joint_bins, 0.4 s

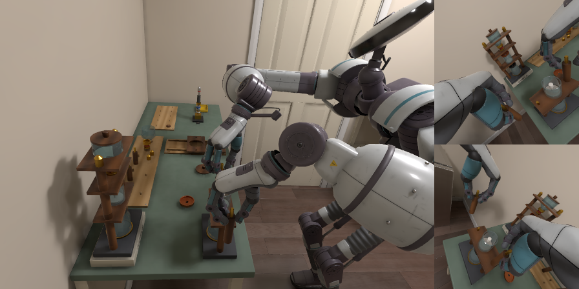R joints 118 21 -80 113 59 -79 58, 648 171 221, 1 0 -100, 82 57 1, 25, tips 22 36 153, 34 79 154, 9 82 155. L joints 89 81 -47 123 72 -71 33, 645 390 233, 0 1 -100, -99 15 0, 12, tips 22 -40 153, 34 -71 154, 9 -73 155. Torso joints 383. Base. Camera 745 845 679, -10 -87 -49, -99 7 8

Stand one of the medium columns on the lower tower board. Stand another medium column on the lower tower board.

143 126 140 122 147 117 125 62 128 128 128 128 128 128 128 126 128 148 100 121 141 108 91 170 0 128 128 128 128 128 128 128 128 128 128 128 128 128
